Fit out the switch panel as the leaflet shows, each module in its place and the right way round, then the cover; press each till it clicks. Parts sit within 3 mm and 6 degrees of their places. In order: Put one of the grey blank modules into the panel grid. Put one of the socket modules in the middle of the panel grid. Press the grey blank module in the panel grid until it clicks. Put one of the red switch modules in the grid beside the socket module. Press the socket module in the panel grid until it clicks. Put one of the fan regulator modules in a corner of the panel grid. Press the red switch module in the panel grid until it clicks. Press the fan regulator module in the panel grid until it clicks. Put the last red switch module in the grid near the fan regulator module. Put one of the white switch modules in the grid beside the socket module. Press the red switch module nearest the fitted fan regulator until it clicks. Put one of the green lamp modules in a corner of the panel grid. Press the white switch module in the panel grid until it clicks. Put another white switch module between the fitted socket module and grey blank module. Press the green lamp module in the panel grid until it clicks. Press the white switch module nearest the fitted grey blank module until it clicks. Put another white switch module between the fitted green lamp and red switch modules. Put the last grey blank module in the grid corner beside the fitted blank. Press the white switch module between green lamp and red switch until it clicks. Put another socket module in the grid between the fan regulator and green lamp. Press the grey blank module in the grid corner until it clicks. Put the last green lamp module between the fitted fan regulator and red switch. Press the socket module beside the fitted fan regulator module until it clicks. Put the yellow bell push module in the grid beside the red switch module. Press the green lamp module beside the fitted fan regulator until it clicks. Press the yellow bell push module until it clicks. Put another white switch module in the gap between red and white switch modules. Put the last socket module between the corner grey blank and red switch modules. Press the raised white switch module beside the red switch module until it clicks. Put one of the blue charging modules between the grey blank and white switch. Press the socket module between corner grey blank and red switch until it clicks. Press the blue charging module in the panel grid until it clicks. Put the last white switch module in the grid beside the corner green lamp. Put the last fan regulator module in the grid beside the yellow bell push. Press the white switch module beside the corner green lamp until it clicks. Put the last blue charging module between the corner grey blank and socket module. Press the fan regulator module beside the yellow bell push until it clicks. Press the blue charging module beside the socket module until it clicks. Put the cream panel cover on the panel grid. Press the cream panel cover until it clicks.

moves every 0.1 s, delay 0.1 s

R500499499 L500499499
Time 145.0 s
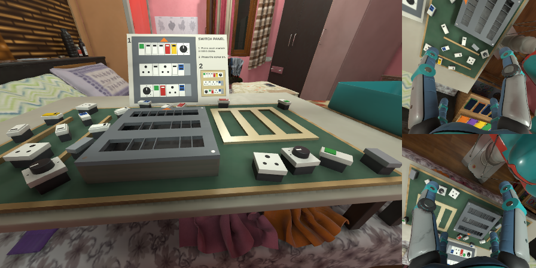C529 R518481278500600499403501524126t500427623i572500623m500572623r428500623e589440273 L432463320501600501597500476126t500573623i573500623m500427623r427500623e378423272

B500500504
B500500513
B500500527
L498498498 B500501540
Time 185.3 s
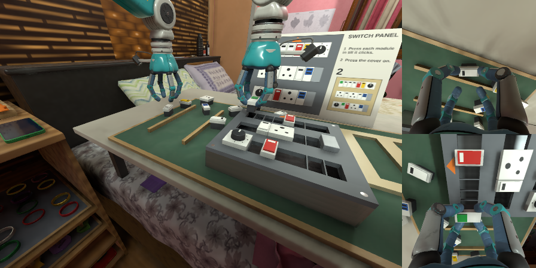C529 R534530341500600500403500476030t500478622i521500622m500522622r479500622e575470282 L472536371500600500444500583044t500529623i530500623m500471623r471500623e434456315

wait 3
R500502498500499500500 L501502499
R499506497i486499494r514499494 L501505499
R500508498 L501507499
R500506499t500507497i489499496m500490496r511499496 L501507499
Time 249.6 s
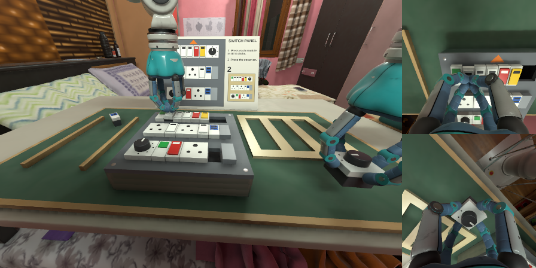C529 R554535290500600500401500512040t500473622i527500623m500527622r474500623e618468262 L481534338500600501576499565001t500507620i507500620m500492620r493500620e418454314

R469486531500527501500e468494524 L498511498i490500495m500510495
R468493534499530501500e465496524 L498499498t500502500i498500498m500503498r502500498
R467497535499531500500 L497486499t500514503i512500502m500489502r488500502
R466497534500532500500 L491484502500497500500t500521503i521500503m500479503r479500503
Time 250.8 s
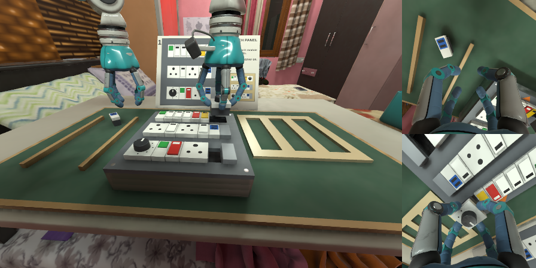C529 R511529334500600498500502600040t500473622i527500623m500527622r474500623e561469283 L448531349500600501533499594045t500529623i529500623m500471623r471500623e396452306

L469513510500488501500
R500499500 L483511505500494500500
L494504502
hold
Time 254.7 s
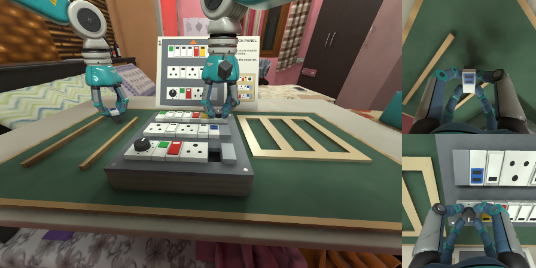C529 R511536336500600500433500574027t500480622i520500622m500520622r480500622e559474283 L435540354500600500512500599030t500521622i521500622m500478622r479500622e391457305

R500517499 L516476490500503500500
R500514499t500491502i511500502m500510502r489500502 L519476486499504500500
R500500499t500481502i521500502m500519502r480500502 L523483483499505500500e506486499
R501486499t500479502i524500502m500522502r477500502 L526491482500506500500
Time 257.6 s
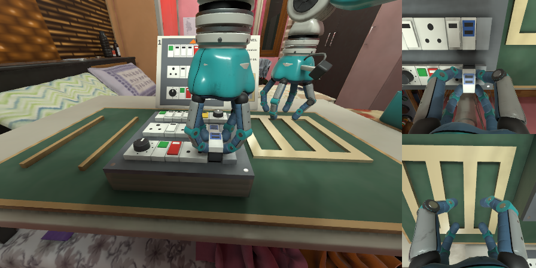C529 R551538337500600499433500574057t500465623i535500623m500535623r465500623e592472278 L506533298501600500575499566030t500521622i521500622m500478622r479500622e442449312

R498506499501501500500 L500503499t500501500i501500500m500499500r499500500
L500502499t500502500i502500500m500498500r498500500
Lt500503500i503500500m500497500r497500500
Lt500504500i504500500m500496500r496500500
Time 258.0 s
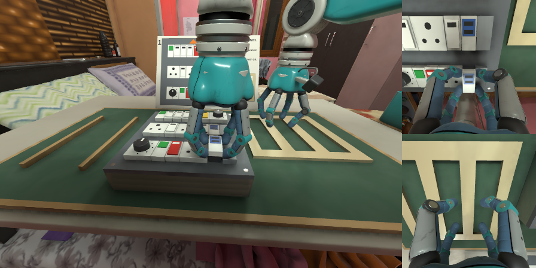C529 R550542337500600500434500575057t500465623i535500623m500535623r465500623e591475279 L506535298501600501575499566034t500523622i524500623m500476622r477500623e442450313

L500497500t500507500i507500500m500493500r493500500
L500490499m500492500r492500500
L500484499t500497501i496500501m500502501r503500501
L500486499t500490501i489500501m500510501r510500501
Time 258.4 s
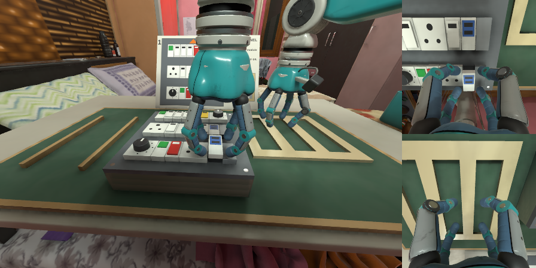C529 R550542337500600500434500575057t500465623i535500623m500535623r465500623e591475279 L506532298502600500575499566047t500530622i530500623m500470622r470500623e442449313

L500493499500499501500t500489500r511500500
Lt500488500i487500500m500513500r513500500
Lt500488500m500513500r512500500
L500499499500500501500t500497499i493500497m500506498r506500498
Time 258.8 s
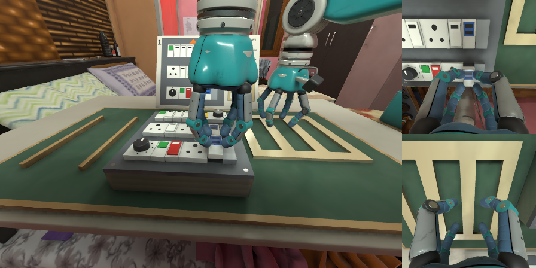C529 R550542337500600500434500575057t500465623i535500623m500535623r465500623e591475279 L506530298501600500575499567021t500516623i517500624m500482624r483500624e442447312

L500500499t500498500i495500499m500504499r504500499
L500504500t500497499i495500498m500505498r505500498
L499508500t500492497i491500496m500510496r510500496
L499511499t500499500i499500500m500501500r501500500
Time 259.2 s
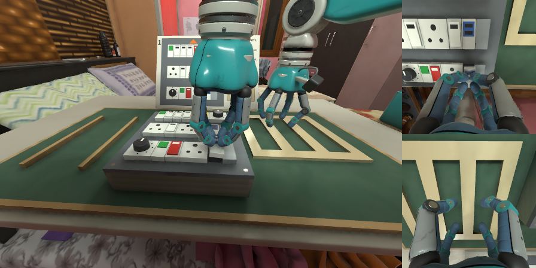C529 R550542338500600500434500575057t500465623i535500623m500535623r465500623e591475279 L507531298500600501575500567009t500511623i510500622m500489622r490500622e442448312

L499515498t500497498i495500498m500505497r504500497
R500499500 L500520498t500497498i494500497m500506497r505500497
L500524498t500496499i493500497m500508496r507500497
L500525498t500496499i493500497m500510496r507500497
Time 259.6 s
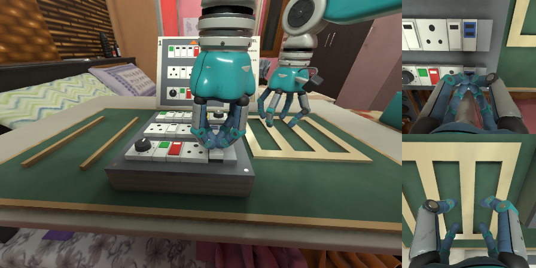C529 R551542338500600500434500575057t500465623i535500623m500535623r465500623e591476279 L507533299501600502574498567005t500508620i506500620m500489620r494500620e443449313

L501500501500500500500i493500497m500511496
Lt500499501i497500499m500508498r503500499
Lt500502501i503500501m500501500r497500501
Lt500506503i508500503m500495503r493500503
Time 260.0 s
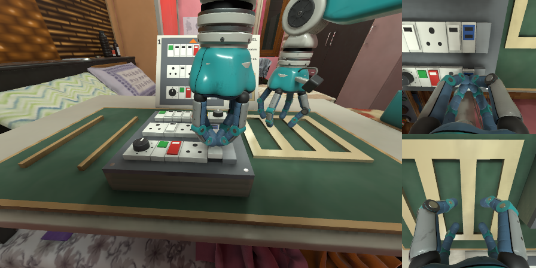C529 R550542338500600500434500575057t500465623i535500623m500535623r465500623e590476278 L507533299501600502574498567003t500508621i506500621m500492621r494500620e442449312

Lt500506502r493500502
Lt500506502i506500502m500494502r494500502
L500498499499500500500t500512501i513500501m500486502r487500502
L499495496498501501500t500522500i524500500m500475501r478500501
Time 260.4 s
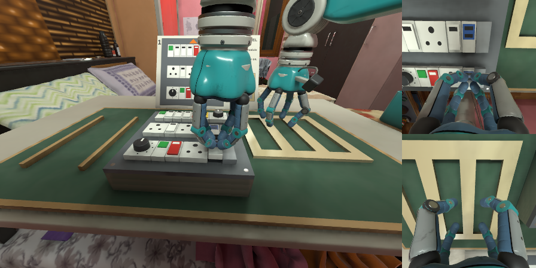C529 R550542338500600500434500575057t500465623i535500623m500535623r465500623e591475279 L507533299501600502574498567012t500514623i512500622m500489622r488500622e442449313

L499495496t500522500i526500500m500475500r473500500
L500496498t500512500i515500500m500485500r484500500
Lt500503500i505500500m500495500r494500500
hold
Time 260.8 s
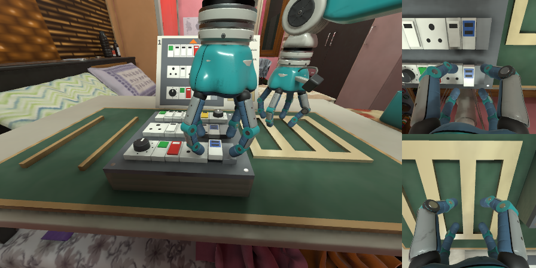C529 R550542338500600500434500575057t500465623i535500623m500535623r465500623e591475279 L507532298500600500575500566057t500536623i535500623m500465623r465500623e442449312

hold
L500498499500501500500t500492500i493500500m500508500r508500500
L500497499t500488500i489500500m500512500r512500500
L500497499500501500500t500488500i489500500m500512500r512500500
Lt500488500i489500500m500512500r512500500
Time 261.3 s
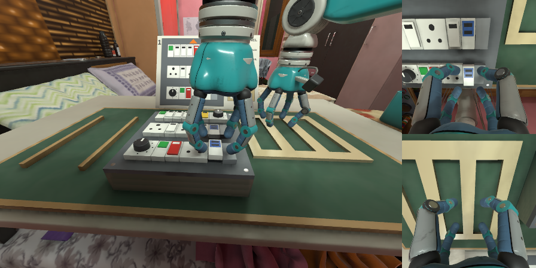C529 R550542338500600500434500575057t500465623i535500623m500535623r465500623e591475279 L507532298500600500576500565040t500526623i528500623m500473623r473500623e442449312

Lt500488500i488500500m500512500r512500500
Lt500488500i488500500m500512500r512500500
Lt500494500i489500500m500506500r506500500
Lt500496500i494500500m500506500r506500500
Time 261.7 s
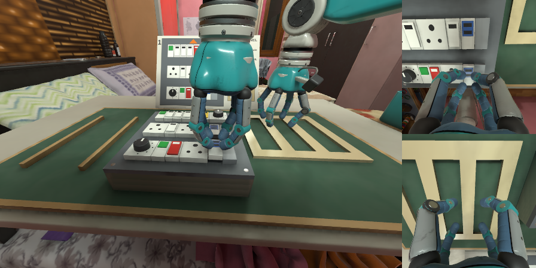C529 R550542338500600500434500575057t500465623i535500623m500535623r465500623e591475279 L507531298500600500576500565013t500512624i515500623m500486624r486500624e442449312

Lt500497499i497500499m500504499r504500499
L499500500t500493497i493500496m500509496r509500496
L499503500t500500499i499500500m500501500r501500500
L500506499t500502501i500500501
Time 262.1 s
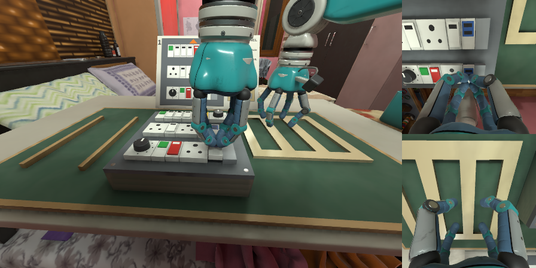C529 R550542338500600500434500575057t500465623i535500623m500535623r465500623e591475279 L506532298500600500576500565002t500507622i509500622m500492622r491500622e442449312

L500508499t500502501r499500501
L500509499
L500513499
L500516499t500501501
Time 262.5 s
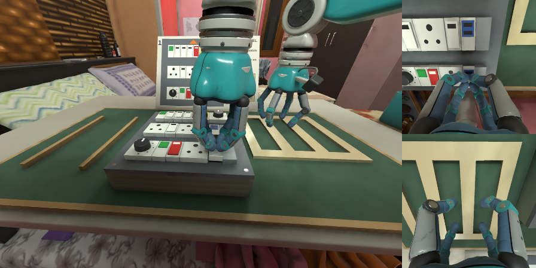C529 R550542338500600500434500575057t500465623i535500623m500535623r465500623e591476279 L507534298500600500576500565005t500509623i510500623m500491623r491500623e443450313

L499518499
L499518499t500502502r499500501
Lt500503502m500499501
L499519499i501500502r498500501
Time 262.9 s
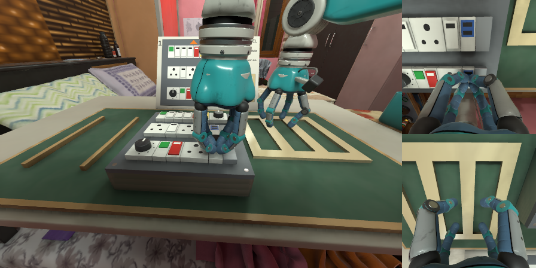C529 R551542338500600500434500575057t500465623i535500623m500535623r465500623e591476279 L507535299501600501576499565004t500508622i509500622m500490623r491500623e443451314

Lt500504502m500499501
Li502500502
hold
L499516499t500510503i507500503m500493502r492500502
L499502499t500521502i518500502m500483501r482500501
L498486499t500533501i530500501m500471500r470500500
L492472501499499500500t500535499i535500499m500469499r467500498
L483465503500497500500t500513499i516500499m500486500r485500500
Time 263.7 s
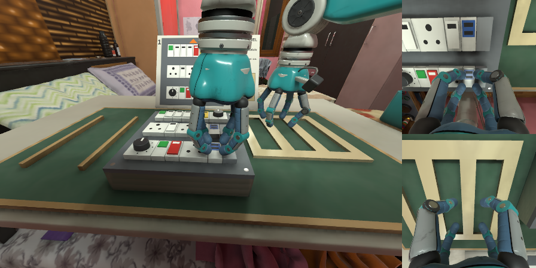C529 R550542338500600500434500575057t500465623i535500623m500535623r465500623e591475278 L506533298500600500576500565035t500526624i522500624m500478623r477500623e442450312

L467464508500494500500t500498500i502500500m500497500r498500501
L454467514500490500500t500492501m500504501e447478491
L447479516500487499500i496500500m500503500r504500500e442484488
L443492516500485500500t500497500
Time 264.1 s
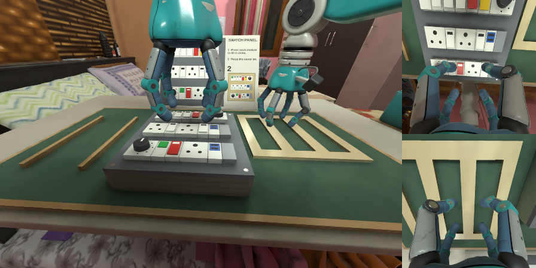C529 R550542338500600500434500575057t500465623i535500623m500535623r465500623e591475279 L493518302500600500569500572060t500537623i537500623m500464623r463500623e425441310

L443498516499483501500
L443499517499482501500i499500500r501500500
L444499516500484500500
L446499515500488500500
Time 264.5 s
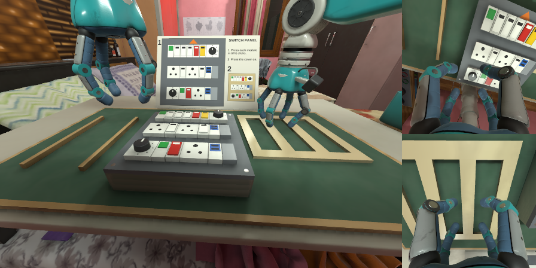C529 R550542338500600500434500575057t500465623i535500623m500535623r465500623e591476279 L468517310500600499549501587056t500534623i535500623m500465623r465500623e400440303

L456500512500491500500
L469499509500494501500
L484499504500497501500
L495499501
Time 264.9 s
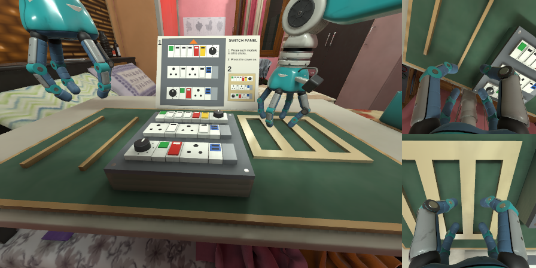C529 R551542338500600500434500575057t500465623i535500623m500535623r465500623e591476279 L449517316500600499536501593055t500534623i534500623m500466623r466500623e383443293

L499499500
hold
hold
R500503500
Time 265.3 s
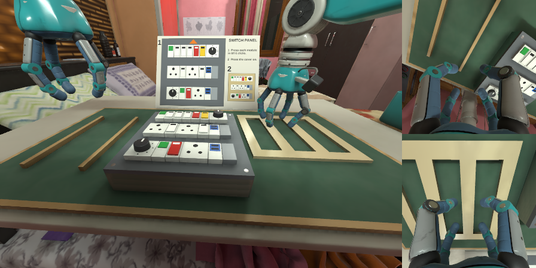C529 R550542338500600500434500575057t500465623i535500623m500535623r465500623e591476279 L447517317500600499535501594055t500534623i534500623m500466623r466500623e382443293

R501508501
R501512501
R500513500
R500512499
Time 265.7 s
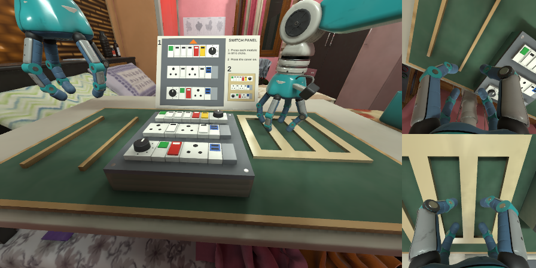C529 R551546338500600500433500575057t500465623i535500623m500535623r465500623e590478279 L447517317500600499535501594055t500534623i534500623m500466623r466500623e382443293

R501509499
R500505499
R499502499t500504500i495500500m500496500r504500500
R500501499m500495500
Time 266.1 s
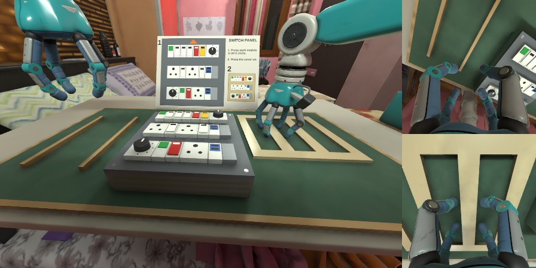C529 R551550338500600500434500575056t500465623i535500623m500535623r465500623e589480279 L447517317500600499535501594055t500534623i534500623m500466623r466500623e382443293

Rt500504500i494500500r504500500
R501501500t500504500i494500499m500495500r504500500
Rt500504500m500495500r504500500
Rt500504500i494500499m500495500r504500500
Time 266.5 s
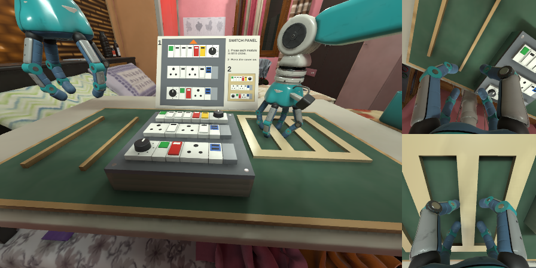C529 R551550338499600500434499575046t500470623i532500623m500529623r470500623e589481279 L447517317500600499535501594055t500534623i534500623m500466623r466500623e382443293

Rt500499500i495500500m500495500r504500500
Ri496500500m500499500r504500500
Ri496500500m500501500r499500500
Ri495500500m500501500r499500500
hold
Rt500508498i489500496m500487496r513500496
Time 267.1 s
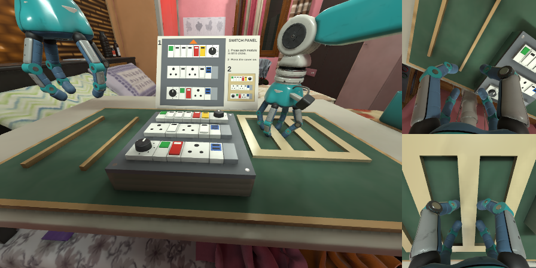C529 R551550338499600500434499575044t500470623i527500623m500528623r471500623e589481279 L447517317500600499535501594055t500534623i534500623m500466623r466500623e382443293

R501500499t500524489i468500482m500466481r534500482
R501498499t500535478i456500463m500455463r546500463
R500493499t500535475i455500459m500455458r547500458
R500484499t500532478
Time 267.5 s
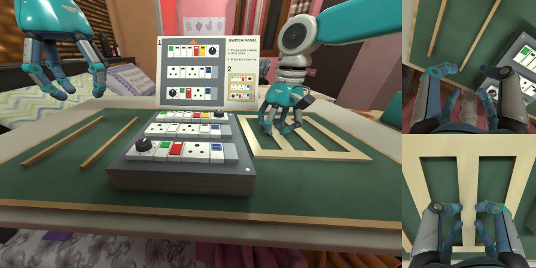C529 R551550338500600500434500575033t500476621i523500622m500523622r474500622e589481279 L447517317500600499535501594055t500534623i534500623m500466623r466500623e382443293

R499474499
R500463500
R499457499
R498464498500499500500e501478500
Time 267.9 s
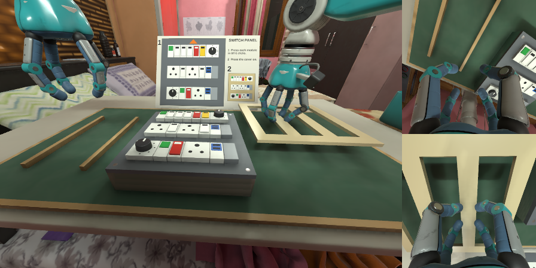C529 R551538338500600500434500575033t500476621i523500622m500523622r474500622e591475279 L447517317500600499535501594055t500534623i534500623m500466623r466500623e382443293

R495476496500496499500
R483488491500488499500
R470495485500480500500
R460498480500473500500
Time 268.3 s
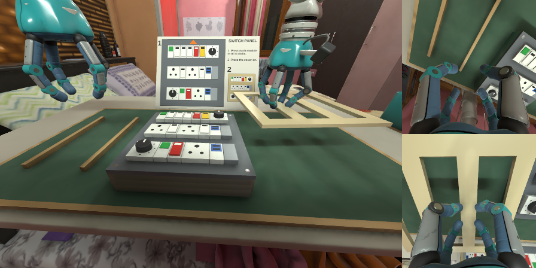C529 R546530336500600500424500565033t500476621i523500622m500523622r474500622e590469279 L447517317500600499535501594055t500534623i534500623m500466623r466500623e382443293

R456498477500468500500
R453498475500465500500
R453498475500465500500
R453498476500465500500e473499506
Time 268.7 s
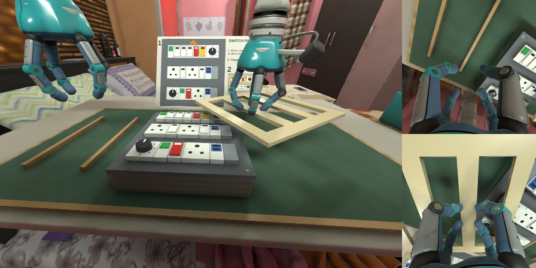C529 R526530326499600500402499522033t500476621i523500622m500523622r474500622e584470281 L447517317500600499535501594055t500534623i534500623m500466623r466500623e382443293

R453499476500465500500e471497505 Le501497499
R453499475500466500500
R454498475500466500500
R459498479500468500500
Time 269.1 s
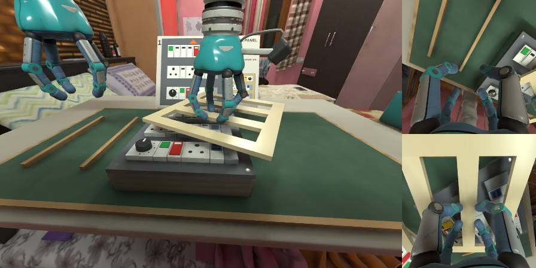C529 R505530315499600499405499468033t500476621i523500622m500523622r474500622e571469283 L447517317500600499535501594055t500534623i534500623m500466623r466500623e383442292

R466499483501471500500
R480506489501480500500
R492511495500489500500
R498508498500495500500
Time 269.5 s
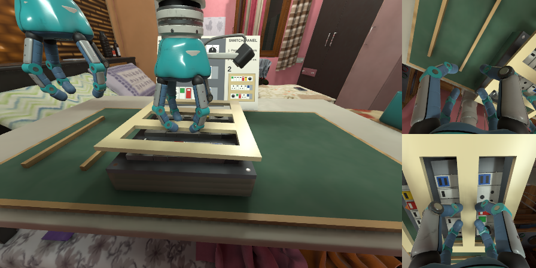C529 R493532309499600499423499436033t500476621i523500622m500523622r474500622e560470283 L447517317500600499535501594055t500534623i534500623m500466623r466500623e383442293

R499502499
hold
hold
hold
R502498500498500500500
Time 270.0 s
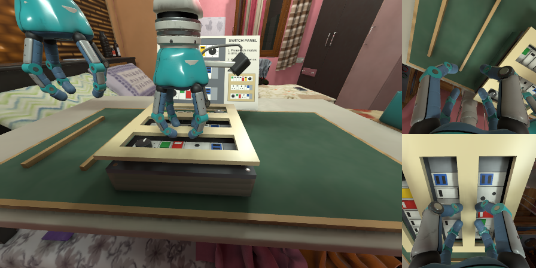C529 R493533309499600499425499434033t500476621i523500622m500523622r474500622e559472283 L447517317500600499535501594055t500534623i534500623m500466623r466500623e383442293

R503498500496500500500
R502499501495500500500
R500500500496500501500
R500500499
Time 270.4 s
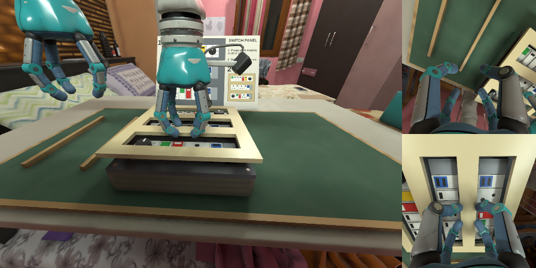C529 R493533310499600494425496434033t500476621i523500622m500523622r474500622e559473283 L447517317500600499535501594055t500534623i534500623m500466623r466500623e383442292

R500500499500500500500
R500500499
R501500499
R502500498
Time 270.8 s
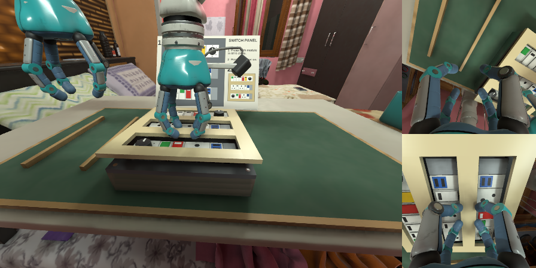C529 R493534309499600492425494434033t500476621i523500622m500523622r474500622e559474283 L447517317500600499535501594055t500534623i534500623m500466623r466500623e383442293

hold
R500500499
R499501499499500500500t500531478i456500460m500455459r546500459
R499500499t500524487i464500474m500463473r539500473
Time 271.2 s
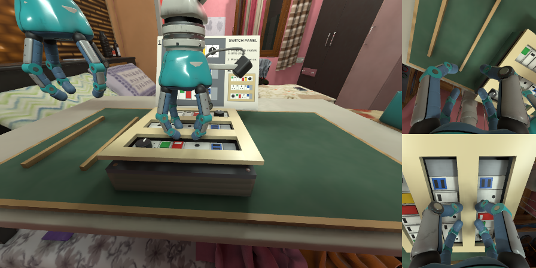C529 R494534309499600493425495434033t500476620i523500622m500523622r474500622e559474283 L447517317500600499535501594055t500534623i534500623m500466623r466500623e383442293

Rt500506498i487500493m500486493r516500493
Rt500492502i508500500m500508500r495500500
R500499499t500489503i511500501m500511501r491500501
Rt500488503i513500502m500513501r490500501
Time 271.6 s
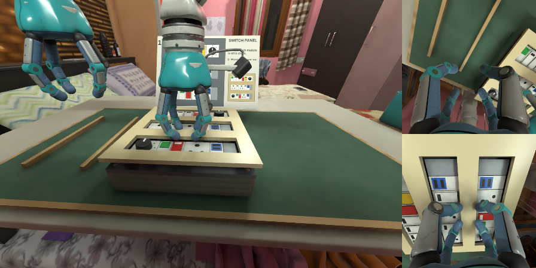C529 R494535309499600492425494434034t500476621i523500622m500524622r474500622e559474283 L447517317500600499535501594055t500534623i534500623m500466623r466500623e383442293

Rt500494501i508500501m500508501r493500501
R500498500i502500500m500502500r498500500
R500497500
R500495499i499500500m500499500
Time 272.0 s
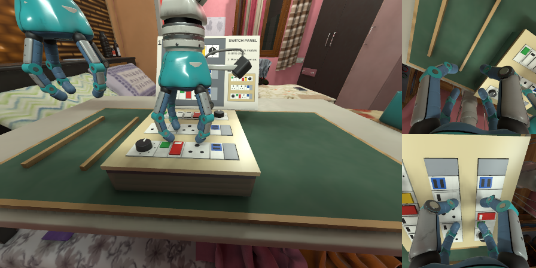C529 R494535309499600492425494434055t500466623i535500623m500535623r466500623e559474283 L447517317500600499535501594055t500534623i534500623m500466623r466500623e383442293

R500493500t500495500i505500500m500505500r495500500
R500494508502500500500t500487500i513500500m500513500r487500500
R500496516504500499500t500484500i518500500m500518500r483500500
R500497518504499499500i514500500m500514500r486500500
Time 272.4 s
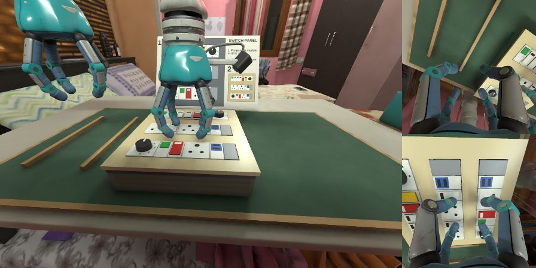C529 R494533311499600493425495434065t500460623i538500623m500538623r462500623e559473283 L447517317500600499535501594055t500534623i534500623m500466623r466500623e383442293

R500498517504499499500
R500498511503500500500
Rt500499500
R500499500
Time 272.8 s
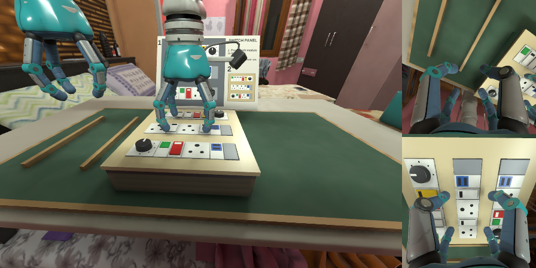C529 R494532318500600498426499433090t500448623i552500623m500552623r448500623e556472282 L447517317500600499535501594055t500534623i534500623m500466623r466500623e383442293

hold
hold
hold
R500502499e497499501
R499506499e498501500
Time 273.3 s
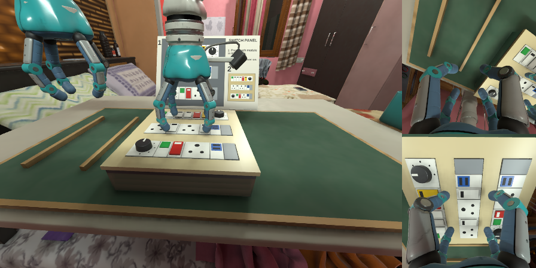C529 R494533318500600498426499433090t500448623i552500623m500552623r448500623e556473282 L447517317500600499535501594055t500534623i534500623m500466623r466500623e383442293

R499508500
R500508499
R500508499 L500498499
R500508499
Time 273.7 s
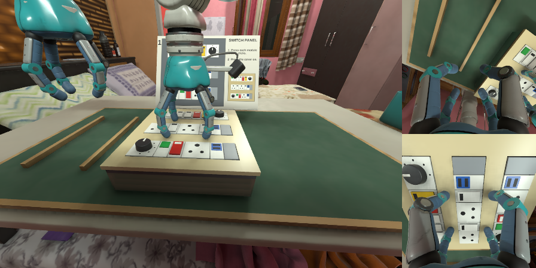C529 R494536318500600499426499433090t500448623i552500623m500552623r448500623e555474282 L447517317500600499535501594055t500534623i534500623m500466623r466500623e383442292

R500513499
R500517499
R500517498
hold
